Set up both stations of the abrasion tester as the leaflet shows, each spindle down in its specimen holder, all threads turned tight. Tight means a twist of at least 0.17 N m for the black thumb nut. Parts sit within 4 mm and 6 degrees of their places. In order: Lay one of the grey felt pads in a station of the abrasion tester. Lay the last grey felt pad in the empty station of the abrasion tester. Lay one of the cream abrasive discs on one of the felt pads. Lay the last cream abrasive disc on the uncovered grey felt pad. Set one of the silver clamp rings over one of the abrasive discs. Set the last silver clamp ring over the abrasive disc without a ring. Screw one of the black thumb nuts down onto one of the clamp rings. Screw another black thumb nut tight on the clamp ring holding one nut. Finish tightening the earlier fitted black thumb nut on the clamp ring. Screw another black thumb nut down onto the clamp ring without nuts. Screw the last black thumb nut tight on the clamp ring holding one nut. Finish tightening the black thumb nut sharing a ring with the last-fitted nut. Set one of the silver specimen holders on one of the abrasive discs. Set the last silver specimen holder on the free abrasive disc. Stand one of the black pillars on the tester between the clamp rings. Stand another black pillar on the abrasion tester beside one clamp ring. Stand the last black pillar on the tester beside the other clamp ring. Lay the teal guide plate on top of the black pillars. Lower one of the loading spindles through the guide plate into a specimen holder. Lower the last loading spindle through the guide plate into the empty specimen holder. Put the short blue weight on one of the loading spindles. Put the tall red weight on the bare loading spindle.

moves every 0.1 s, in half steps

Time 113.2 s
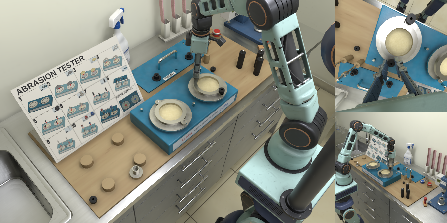C550 R533716486500600500474500403023e563602416

R500504500500618498500
R500504502500608498500
R500504502500568498500
hold
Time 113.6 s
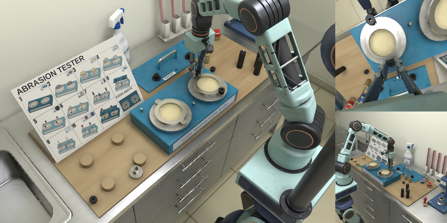C550 R533716486500600499416500445023e558604414

R500504502502504500500
hold
hold
R500504502500450500510
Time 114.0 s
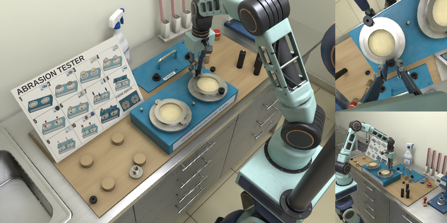C550 R533716486500600500415500447023e558604413

R500504502500400500500
R500502502500382500500
R500500498500382500500
R500500498498384500500
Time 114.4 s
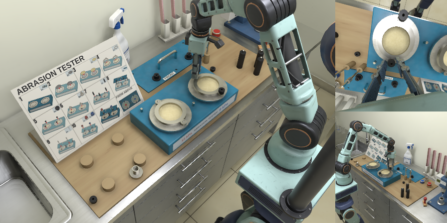C550 R533716486500600500479500402033e563602416

R500500500498382502500
R500500502500382502500
R502500500500382502500
R500500498498382500500
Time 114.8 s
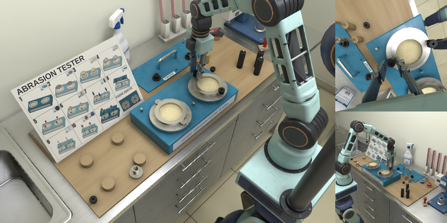C550 R533716486500600500562500422033e568601419

R500500500498382500500
R500500500500382502500
R500500500500382502500
R500500500500382500500
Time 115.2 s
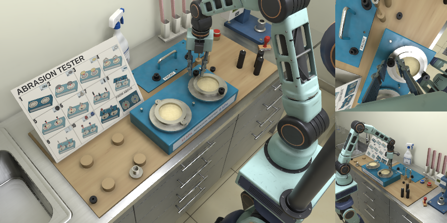C550 R533716486500600500600500499033e572601422

R500500500500384500500
R500500500498384502500
R500500500498382502500
R500500500500382500500
